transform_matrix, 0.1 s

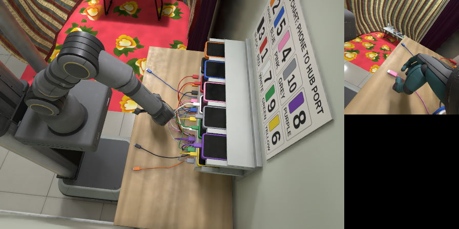R 353 122 29, -34 6 -94, 8 100 3, 11, tips 14 23 91, 15 56 91, 5 37 63. Base. Camera 459 -325 832, -1 46 -89, 99 10 4
matrix: -0.937 0.078 -0.342 0.353 0.061 0.996 0.060 0.122 0.345 0.035 -0.938 0.029; gripper: 0.011; thumb: 0.014 0.023 0.091; index: 0.015 0.056 0.091; middle: 0.005 0.037 0.063
base: 0.000 0.000 0.000

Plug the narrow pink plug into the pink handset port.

matrix: -0.936 0.080 -0.343 0.350 0.064 0.996 0.058 0.125 0.347 0.032 -0.937 0.026; thumb: 0.014 0.024 0.090; index: 0.015 0.056 0.092
